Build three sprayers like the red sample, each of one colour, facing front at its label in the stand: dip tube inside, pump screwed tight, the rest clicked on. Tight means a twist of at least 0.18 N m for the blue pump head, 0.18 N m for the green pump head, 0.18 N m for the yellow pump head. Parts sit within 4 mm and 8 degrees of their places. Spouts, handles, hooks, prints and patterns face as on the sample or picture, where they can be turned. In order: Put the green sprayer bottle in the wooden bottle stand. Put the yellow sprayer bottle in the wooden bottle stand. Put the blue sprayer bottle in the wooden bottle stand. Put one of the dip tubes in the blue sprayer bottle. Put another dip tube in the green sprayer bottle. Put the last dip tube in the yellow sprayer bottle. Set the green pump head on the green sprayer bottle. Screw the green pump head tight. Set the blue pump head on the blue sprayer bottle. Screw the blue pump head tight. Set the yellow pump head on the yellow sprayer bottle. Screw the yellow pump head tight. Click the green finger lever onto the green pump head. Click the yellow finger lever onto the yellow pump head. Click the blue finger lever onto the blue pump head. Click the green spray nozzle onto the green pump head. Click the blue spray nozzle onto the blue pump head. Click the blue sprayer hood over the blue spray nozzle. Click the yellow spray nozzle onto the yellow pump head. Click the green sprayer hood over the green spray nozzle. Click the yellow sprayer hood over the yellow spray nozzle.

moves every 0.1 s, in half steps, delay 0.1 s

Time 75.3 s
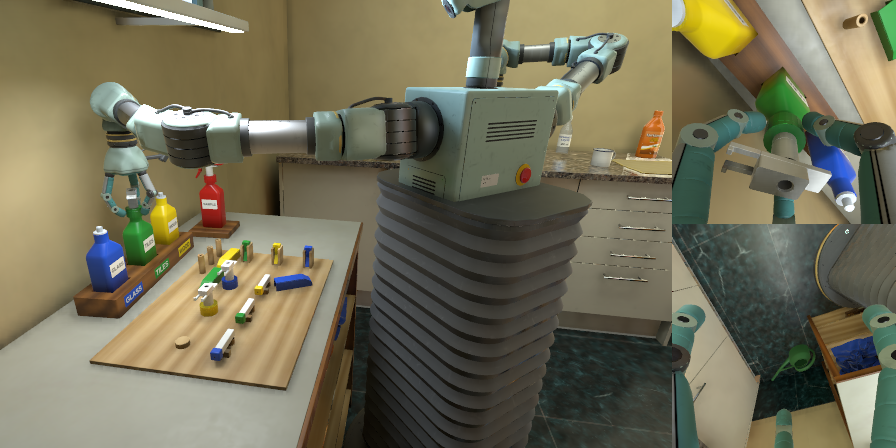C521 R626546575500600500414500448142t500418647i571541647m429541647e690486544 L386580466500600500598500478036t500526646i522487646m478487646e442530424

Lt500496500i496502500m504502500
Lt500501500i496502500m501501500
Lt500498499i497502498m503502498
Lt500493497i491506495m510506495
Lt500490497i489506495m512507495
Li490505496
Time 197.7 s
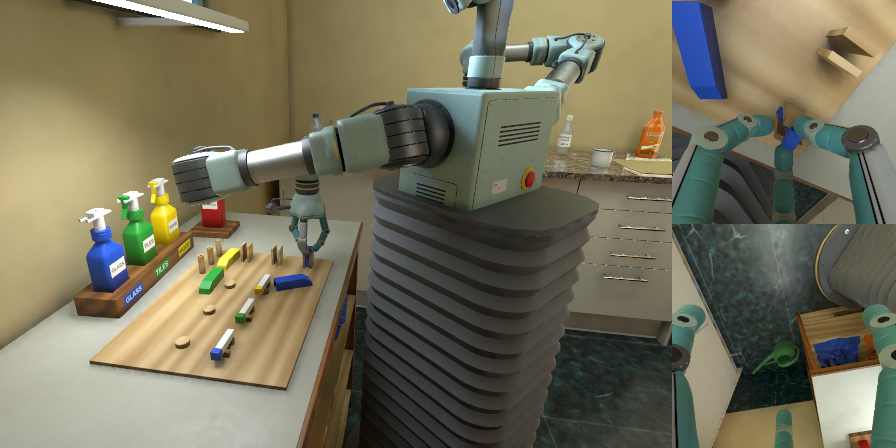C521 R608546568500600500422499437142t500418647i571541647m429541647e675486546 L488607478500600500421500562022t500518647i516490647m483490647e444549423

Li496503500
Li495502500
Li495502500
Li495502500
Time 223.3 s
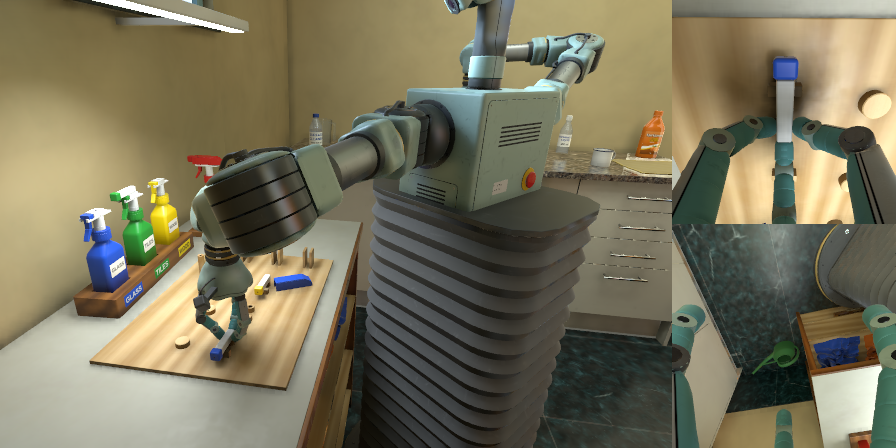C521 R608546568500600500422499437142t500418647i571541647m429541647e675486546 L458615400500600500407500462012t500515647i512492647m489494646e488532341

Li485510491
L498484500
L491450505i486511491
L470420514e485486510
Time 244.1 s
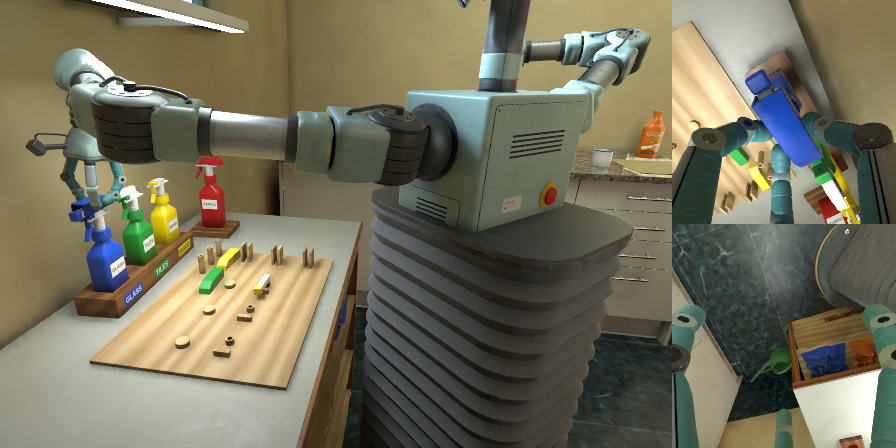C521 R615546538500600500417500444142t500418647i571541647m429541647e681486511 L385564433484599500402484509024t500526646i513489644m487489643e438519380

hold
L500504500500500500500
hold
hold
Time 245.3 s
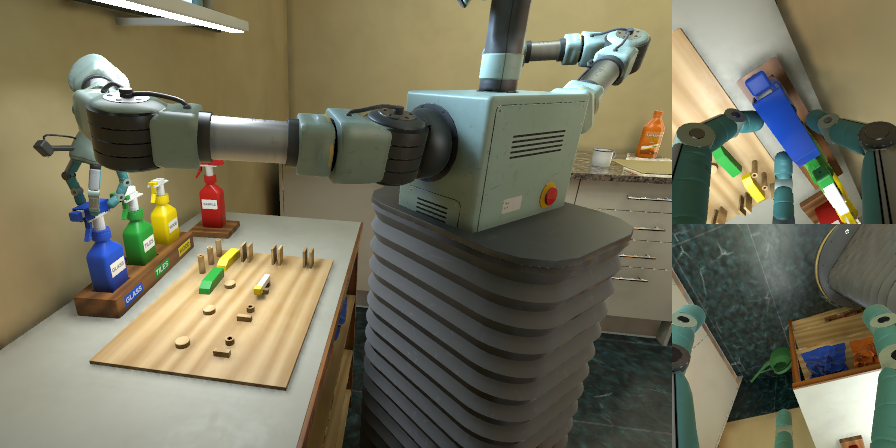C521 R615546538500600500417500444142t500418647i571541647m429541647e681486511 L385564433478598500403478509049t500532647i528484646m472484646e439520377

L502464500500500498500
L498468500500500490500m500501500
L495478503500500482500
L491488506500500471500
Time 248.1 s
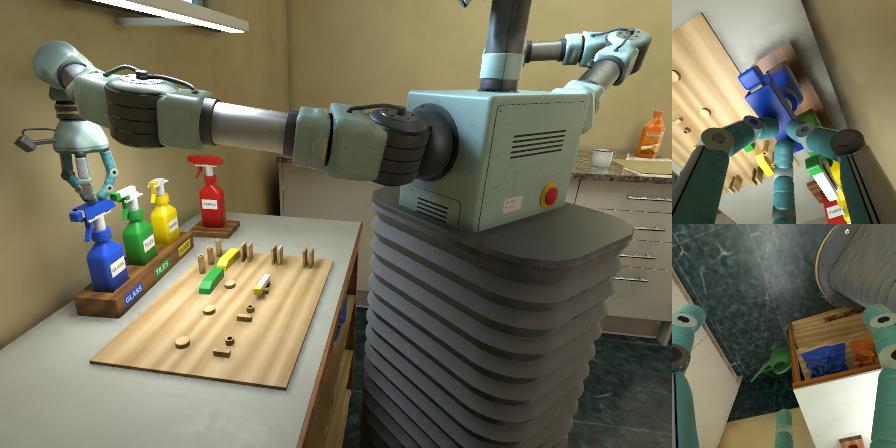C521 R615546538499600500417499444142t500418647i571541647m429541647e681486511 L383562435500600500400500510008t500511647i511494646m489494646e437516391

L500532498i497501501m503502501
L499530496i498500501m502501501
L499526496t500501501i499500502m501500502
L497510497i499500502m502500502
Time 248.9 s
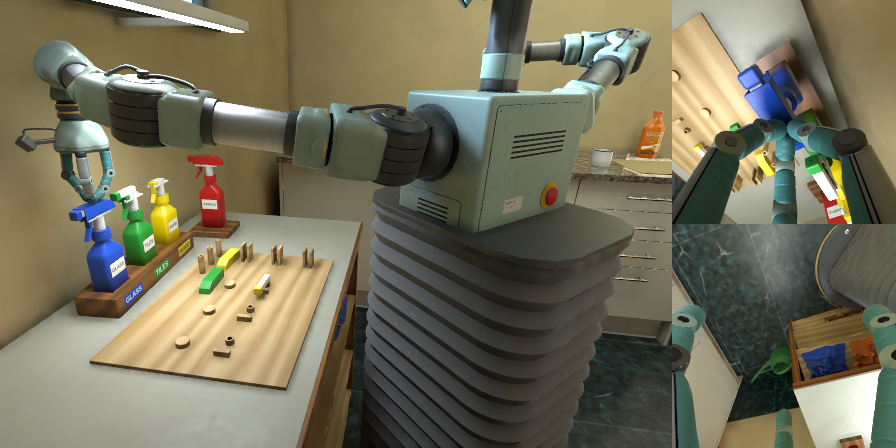C521 R615546539500600500417500444142t500418647i571541647m429541647e680486511 L383562435501600500400501509001t500512647i507498647m494498647e437515392

Lt500489495i488505492m512506492
Lt500491496i488505493
hold
hold
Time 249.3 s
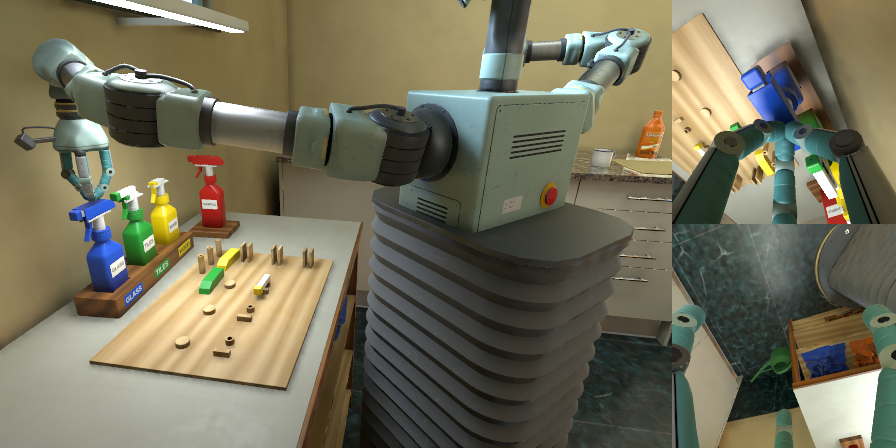C521 R615546538499600500417500444142t500418647i571541647m429541647e681486511 L383561435500600500400500509000t500509646i506498646m495498646e437515391

L526482505500496500500t500495497i491504495m509504495
L556472510500492500500t500503499i501499498m499499498
L590490519500486500500t500513500i512492500m488493500
L610526523500484500500t500515501i515491501m484491501
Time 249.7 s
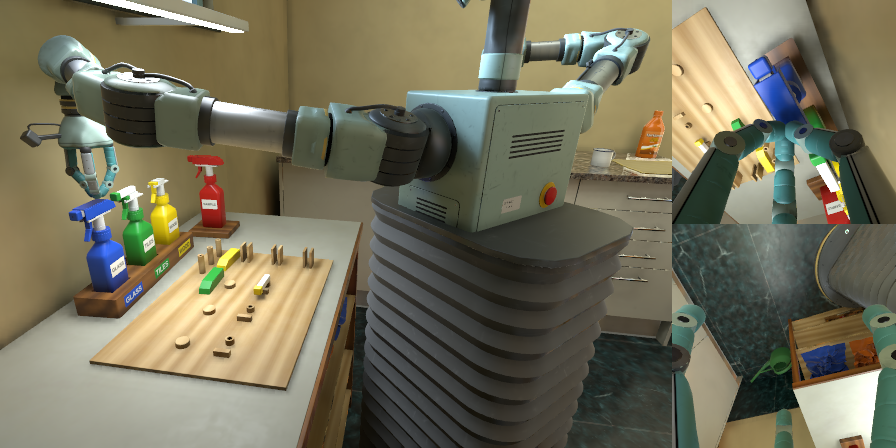C521 R615546538500600500417500444142t500418647i571541647m429541647e681486511 L389558436500600500400500506001t500511645i507497645m493497646e438515385

L618554525500482500500
L616566525500482500500i507496501m493495501
L614572526500482498500t500501500i502498500m498498500
L612576526502482498500
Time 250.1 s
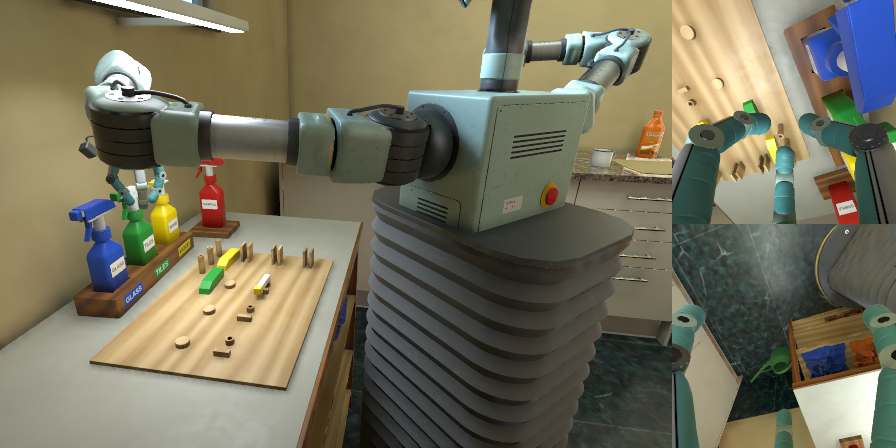C521 R615546538500600500417499444142t500418647i571541647m429541647e681486511 L408567440499600500400499496031t500524647i521489647m479489647e439521378

L612576526502482498500
L612574524502480498500
L612572524502480498500
L612574524500482500500
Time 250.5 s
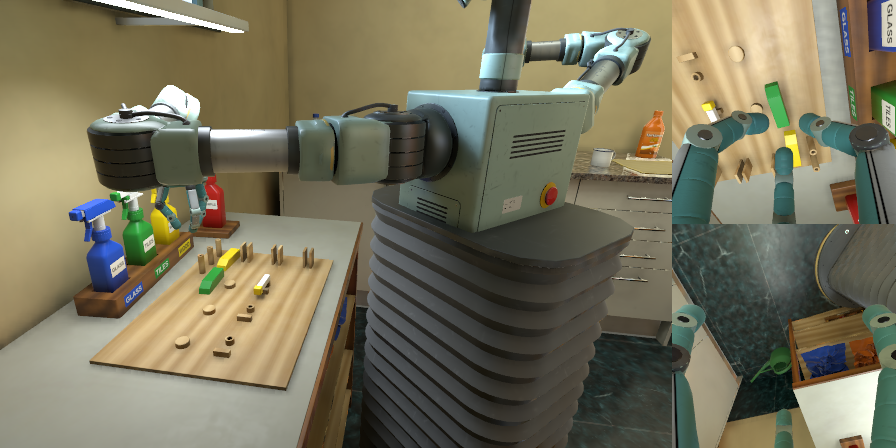C521 R615546538500600500417500444142t500418647i571541647m429541647e680486511 L429581445500600500401500484032t500524647i521488647m479488647e439528376

L612574526500482500500e493530534
L610574525500482500500
L603568522502482498500
L595562520502484498500
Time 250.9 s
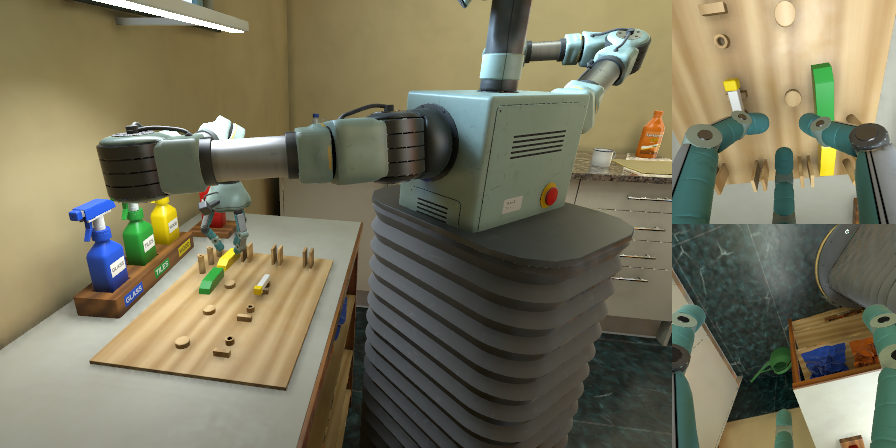C521 R615546538500600500417499444142t500418647i571541647m429541647e680486511 L450596450499600499404499472032t500524647i521488647m479488647e438534381

L573546514502488498500
R502498498 L551532509500492500500
L526516505
L510506500500498500500
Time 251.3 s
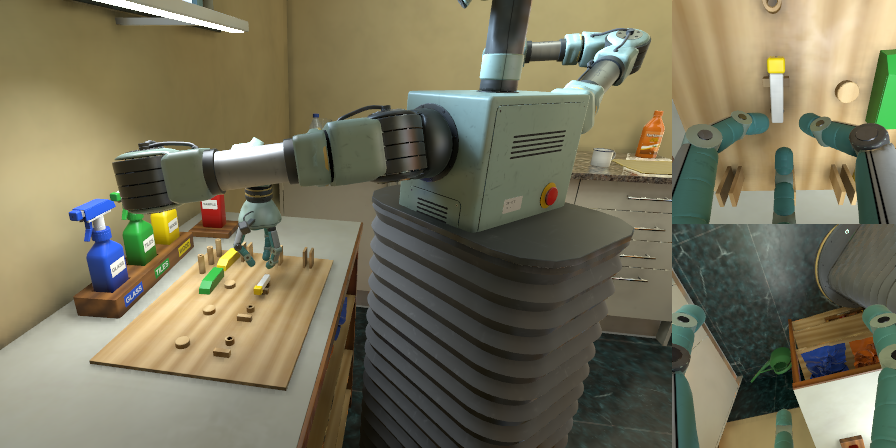C521 R615546538500600500417499444142t500418647i571541647m429541647e680486511 L465606454500600500407500464032t500524647i521488647m479488647e438542390

hold
L500496498
hold
L500508498
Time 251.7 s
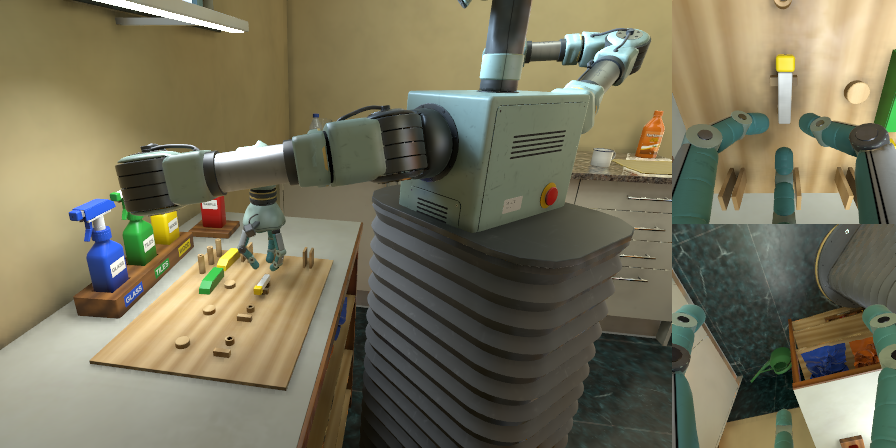C521 R615546538500600500417499444142t500418647i571541647m429541647e680486511 L466607454500600500407500464032t500524647i521488647m479488647e438542390

L500530498502502500500
L500544498
L500542498
L500526498
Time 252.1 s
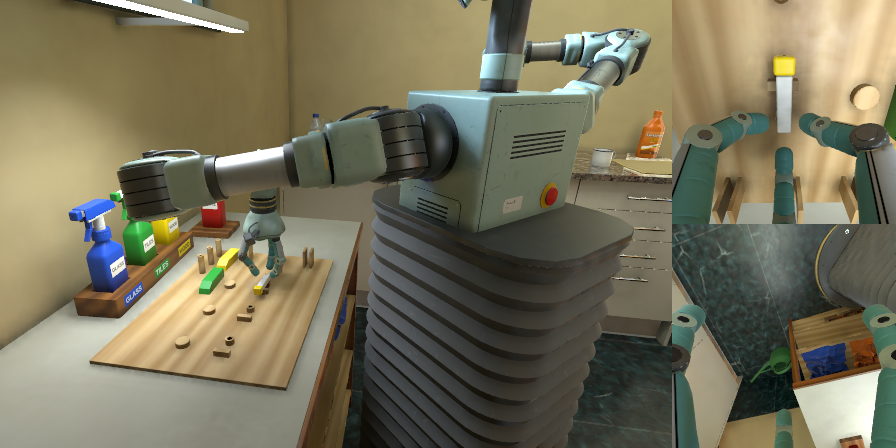C521 R615546538499600500417499444142t500418647i571541647m429541647e680486511 L466612454500600500407500465032t500524647i521488647m479488647e438544390

hold
L502502498
hold
L502498498
hold
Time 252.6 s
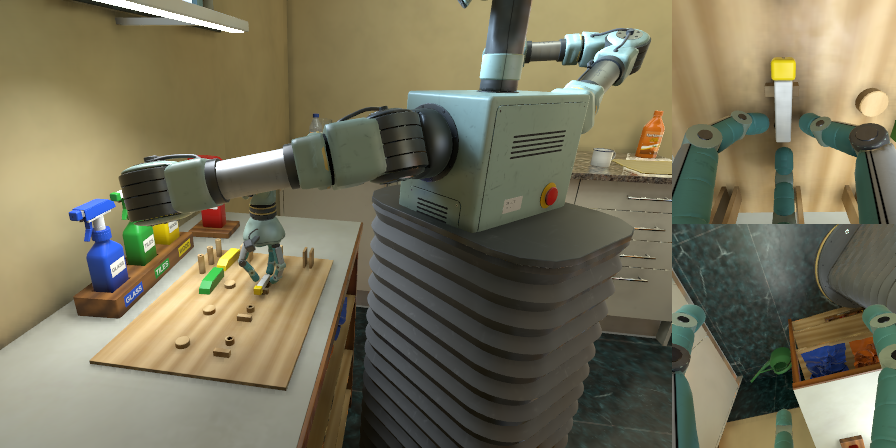C521 R615546538499600500417499444142t500418647i571541647m429541647e680486511 L465615454500600500406500465032t500524647i521488647m479488647e438546390

hold
hold
L499496496
hold
L500498498
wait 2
Lt500495500i496502500m505503500
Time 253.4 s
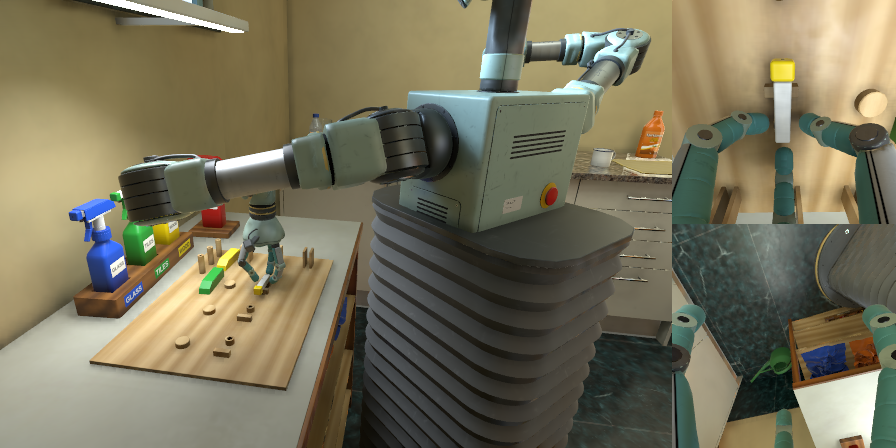C521 R615546538500600500417499444142t500418647i571541647m429541647e680486511 L465615454500600500407500465032t500524647i521488647m479488647e438546389

hold
Lt500495500i496502500m505503500
Lt500495500i496503500m505503500
Lt500495500i496503500m505503500
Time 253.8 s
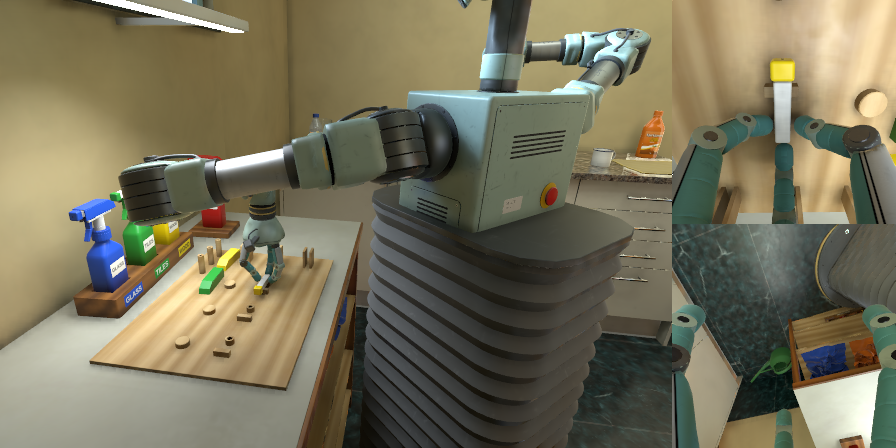C521 R615546538500600500417499444142t500418647i571541647m429541647e680486511 L465615454500600500407500465022t500519647i517490647m484491647e438546389

Lt500495500i496503500m505503500
Lt500495500i498501500m505503500
Lt500497498i495503497m505503497
Lt500492495i487507493m512507492
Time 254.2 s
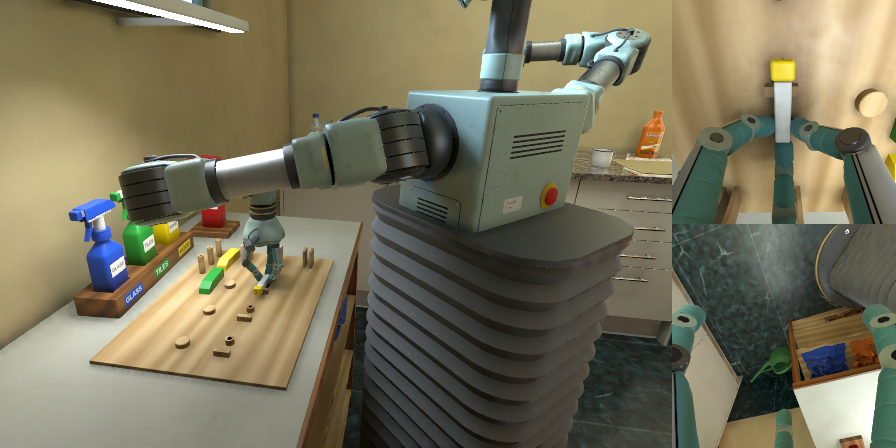C521 R615546538499600500417499444142t500418647i571541647m429541647e680486511 L465615454500600500406500465014t500514647i515492647m488493648e438546389

Lt500490494i485509491m514508491
L497478497i486508492m513507492
L489444496
L465418491500498500500i487508493
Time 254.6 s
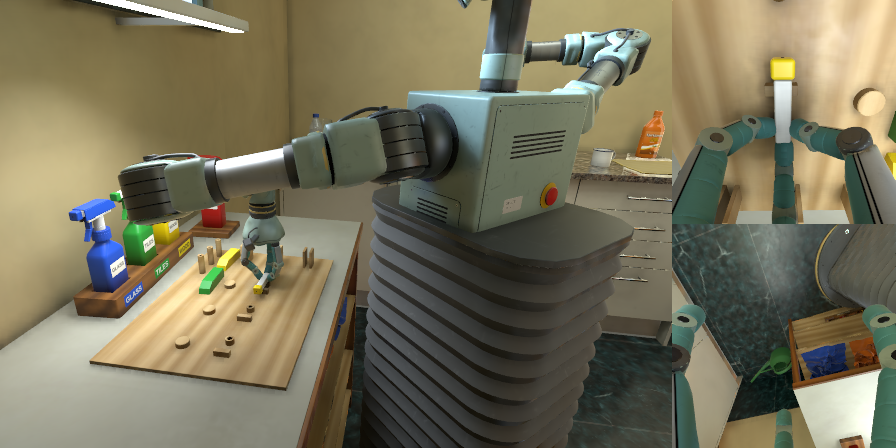C521 R615546538500600500417499444142t500418647i571541647m429541647e680486511 L465613454500600500406500465011t500514646i513492646m489494646e438545389

L431412487498496500500m512506493
L406414482498494500500
L391416481498492500500
L387416480498492500500
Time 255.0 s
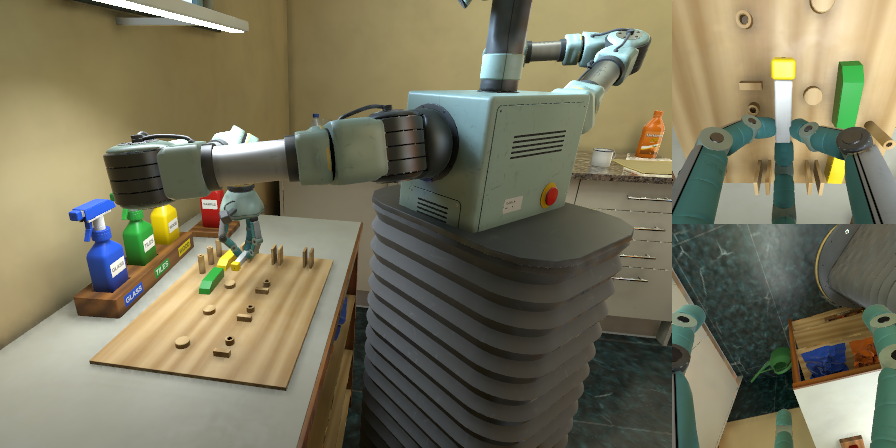C521 R615546538499600500417499444142t500418647i571541647m429541647e680486511 L449595451500600499408500461011t500514646i514492646m490494646e438535382

L387416478498492500500
L388416478498494500500i486508492m512507493
L389416480496494501500
L387416480496494501500t500489494i484510490m514508491
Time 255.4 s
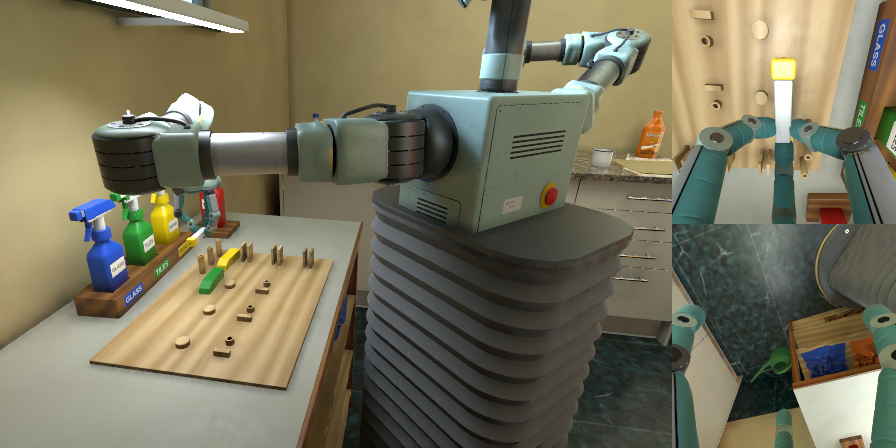C521 R615546538500600500417499444142t500418647i571541647m429541647e680486511 L427580447501600498410500457011t500514646i513492646m489494646e438528379

L387416480496492501500t500487493i483511489m516509490
L391418481498492502500i482511489m517509489
L398422482498494502500
L415432484498496502500
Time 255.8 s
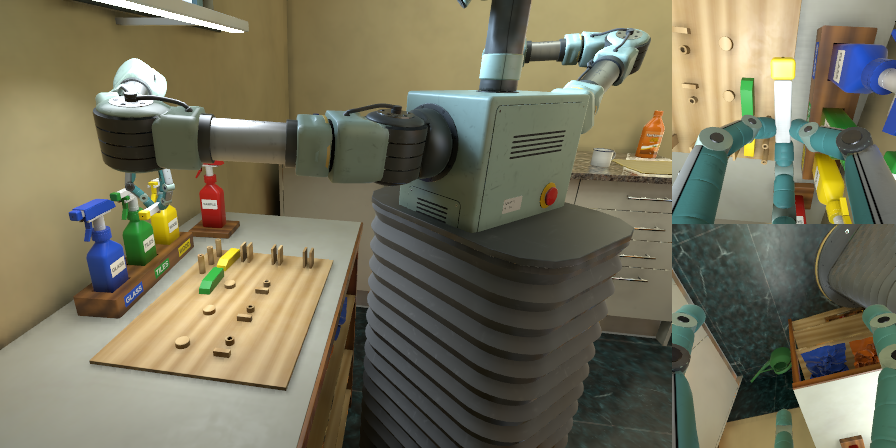C521 R615546538500600500417500444142t500418647i571541647m429541647e680486511 L406565444501600497412499453011t500513646i513493646m490494646e438520384

L438450487497496503500
L463468492
hold
L497494497
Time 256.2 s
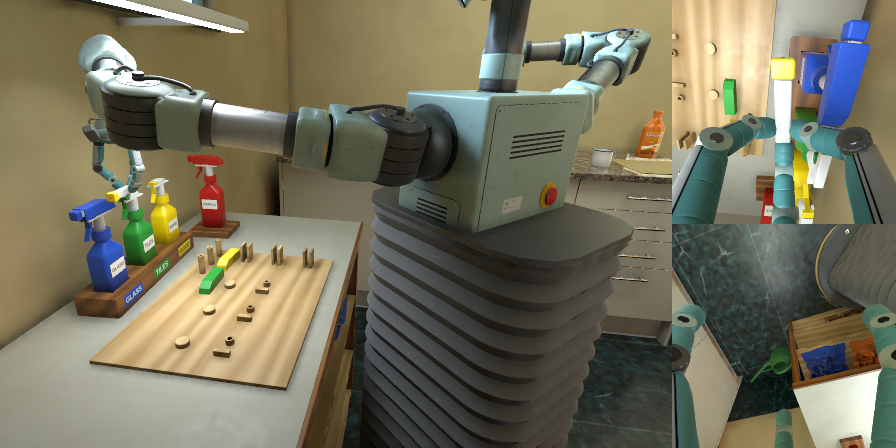C521 R615546538500600500417500444142t500418647i571541647m429541647e681486511 L397558442500600495413498451011t500513646i513493646m490494646e437515389

hold
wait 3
L504498499
hold
L504498499
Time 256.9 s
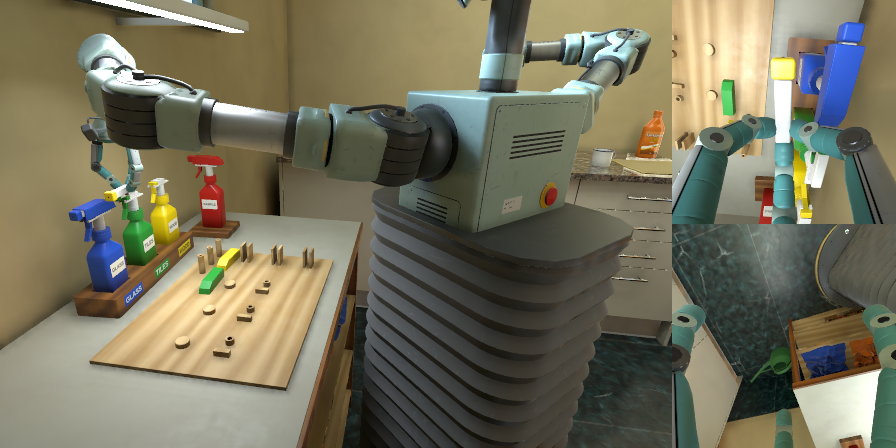C521 R615546538500600500417499444142t500418647i571541647m429541647e681486511 L397558442500600495413498451011t500513646i513493646m490494646e437515389

hold
hold
B503498498
B512490491
B525480482
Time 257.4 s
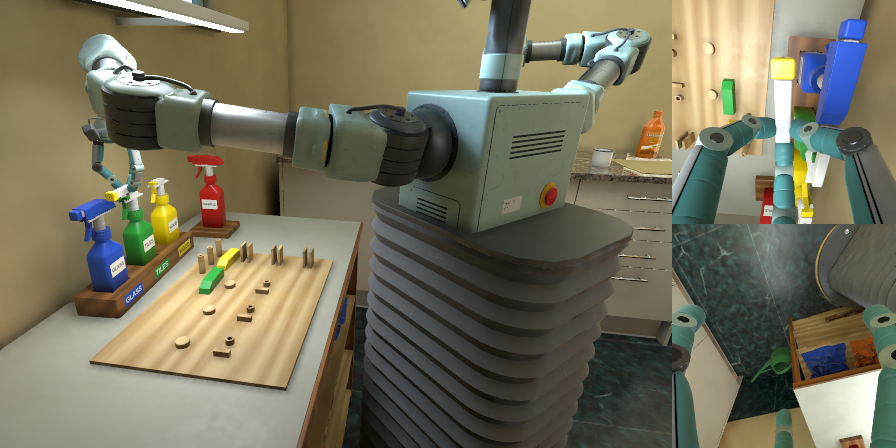C521 R616545539500600500417500445142t500418647i571541647m429541647e682486512 L397558445500600496412498452011t500513646i513493646m490494646e437515393

Li482512488m516508490 B536472474
L507496521498500500500 B541467470
B541466470
B536470474
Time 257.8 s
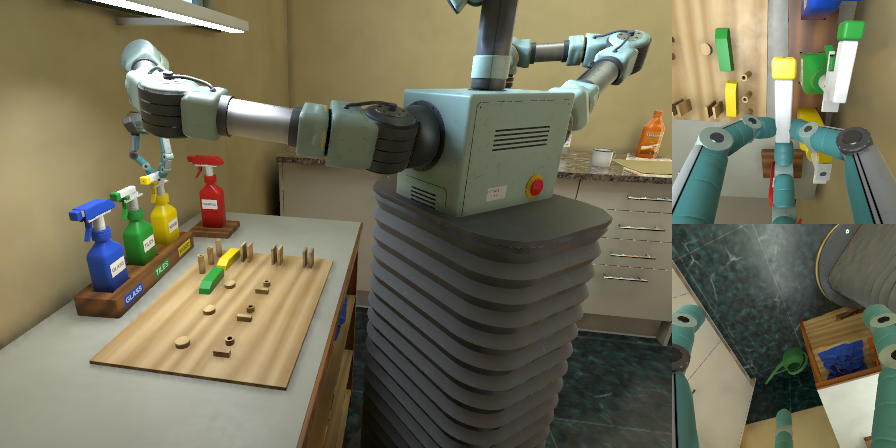C521 R627547556500600500413499451142t500418647i571541647m429541647e688487521 L402558478500600495409498458011t500513646i513493646m490494646e437515417

B526479481
L498494475 B513490490
hold
hold
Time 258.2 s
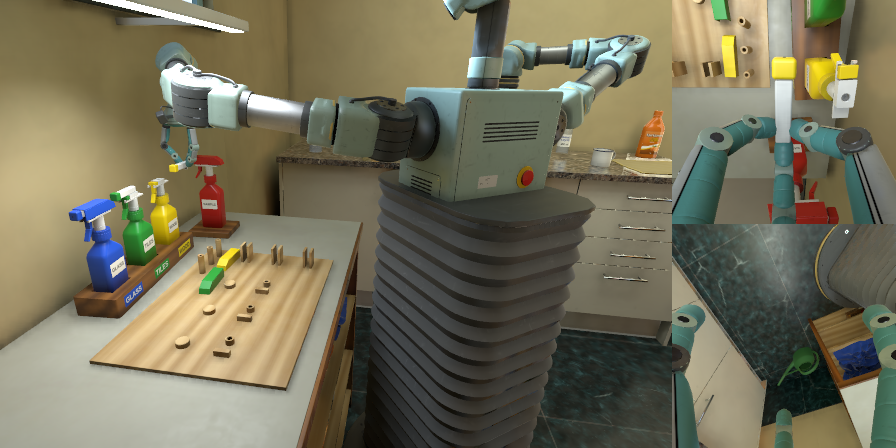C521 R635547566499600499411499455142t500418647i571541647m429541647e696487529 L407557499499600495407497463011t500513646i513493646m490494646e439515439

hold
hold
hold
hold
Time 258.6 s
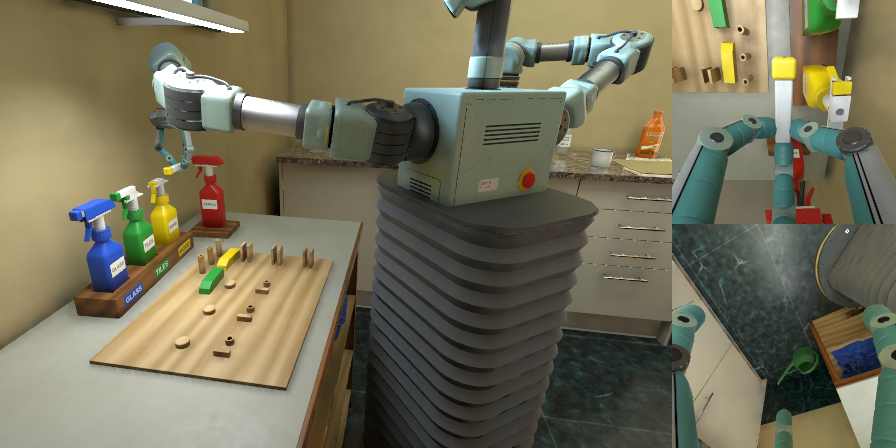C521 R633546564500600500411500455142t500418647i571541647m429541647e695486529 L405558497500600496407498462011t500513646i513493646m490494646e438515440

hold
hold
hold
hold
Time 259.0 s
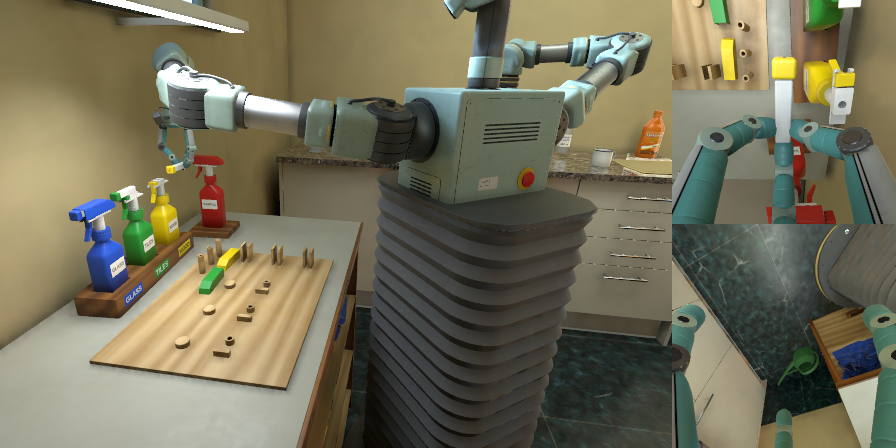C521 R634546565499600500411499455142t500418647i571541647m429541647e695486529 L406558498499600496407498463011t500513646i513493646m490494646e439515440

hold
E504500
E523500
E548500
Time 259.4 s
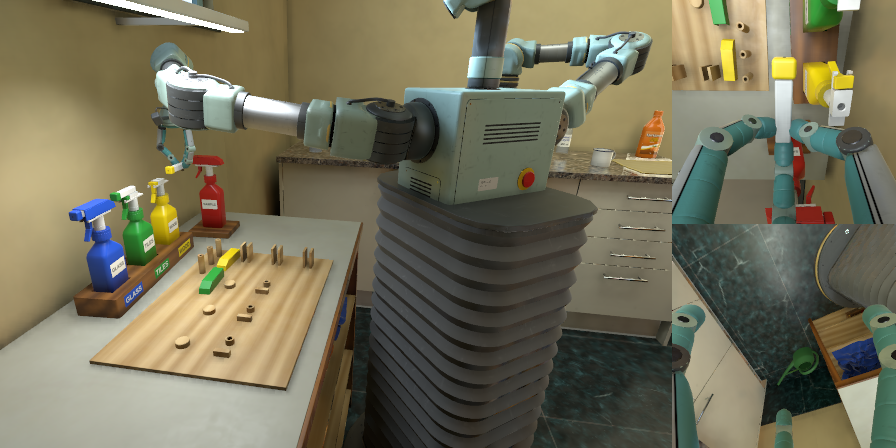C521 R634546565500600500411499455142t500418647i571541647m429541647e695486529 L405558498500600495407498462011t500513646i513493646m490494646e439515440

E567499
E564499
E543499
hold
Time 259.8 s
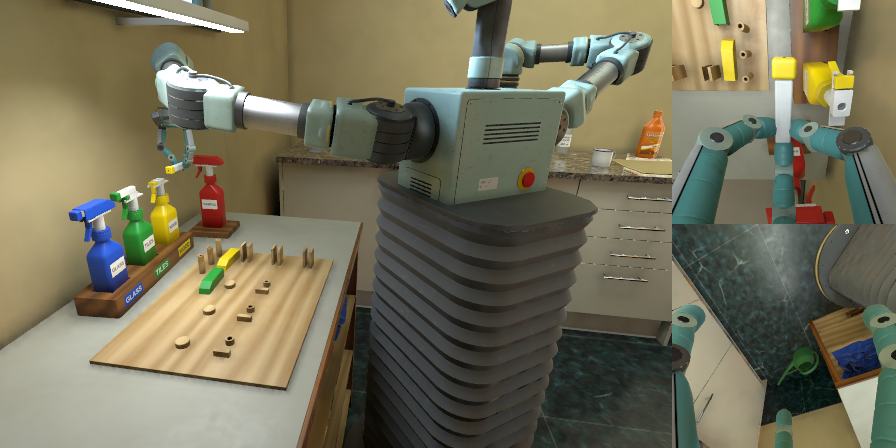C521 R634546564500600500411500455142t500418647i571541647m429541647e695486529 L405558497500600496407498462011t500513646i513493646m490494646e439515440

Lt501486493i482513488m515509491
hold
hold
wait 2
L472496499500498500500
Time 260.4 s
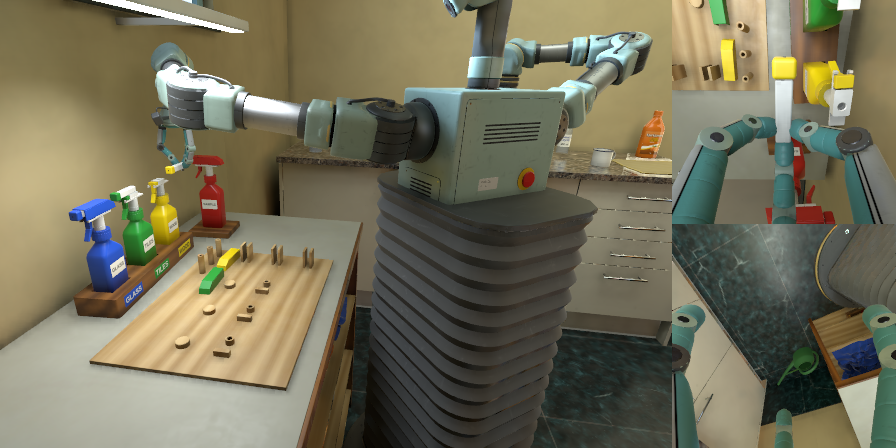C521 R634546565500600500411500455142t500418647i571541647m429541647e695486529 L405558497500600496407498462011t500513646i513493646m490494646e439515440

L444498501498496500500
L438498503
L452498502498498502500
L476496499
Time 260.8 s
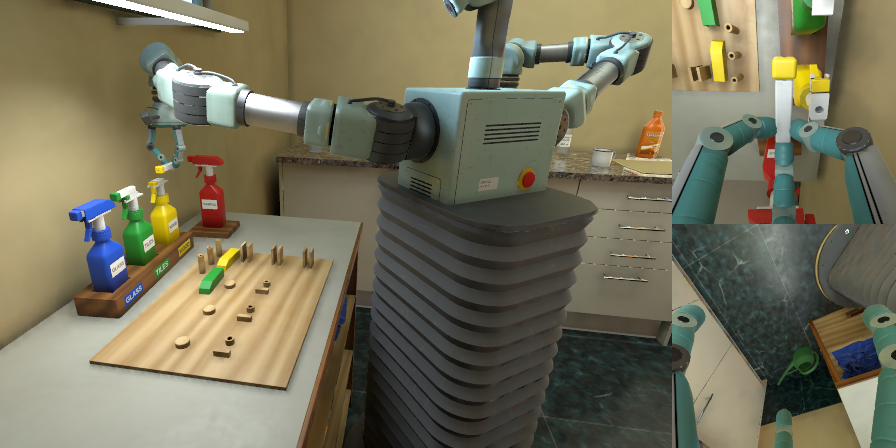C521 R634546565500600500411500455142t500418647i571541647m429541647e695486529 L396558498500600495408498461011t500513646i513493646m490494646e439514448

L492496496
hold
hold
hold
